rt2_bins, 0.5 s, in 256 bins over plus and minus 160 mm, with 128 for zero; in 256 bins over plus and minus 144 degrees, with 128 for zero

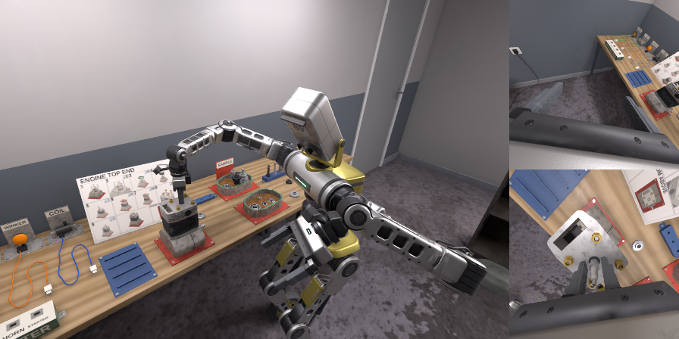R 524 -248 240, 0 0 -100, -18 -98 0, 26. L 404 347 422, 80 -17 -58, -21 -98 1, 110. Base. Camera 633 729 893, -36 -80 -47, -92 39 4

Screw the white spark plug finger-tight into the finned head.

0 128 128 128 128 128 183 195 128 128 128 128 128 128 0 128 128 128
